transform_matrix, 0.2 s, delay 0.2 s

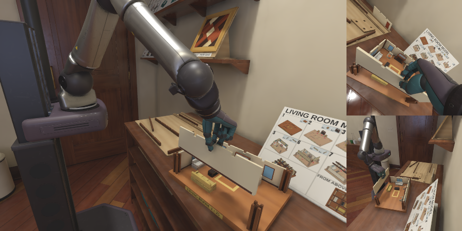R 399 -425 211, 0 1 -100, 98 19 0, 1, tips 15 38 124, 24 54 125, 6 54 125, -10 42 56, -22 41 51. Base. Camera 71 -766 460, 46 83 -32, 88 -48 2
matrix: -0.191 0.982 0.000 0.399 0.982 0.191 0.009 -0.425 0.009 0.002 -1.000 0.211; gripper: 0.001; thumb: 0.015 0.038 0.124; index: 0.024 0.054 0.125; middle: 0.006 0.054 0.125; ring: -0.010 0.042 0.056; little: -0.022 0.041 0.051
base: 0.000 0.000 0.000

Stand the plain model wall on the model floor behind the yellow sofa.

matrix: -0.190 0.982 0.000 0.398 0.982 0.190 0.006 -0.426 0.006 0.002 -1.000 0.193; gripper: 0.000; thumb: 0.017 0.051 0.119; index: 0.023 0.048 0.123; middle: 0.005 0.048 0.122; ring: -0.010 0.042 0.057; little: -0.021 0.041 0.052
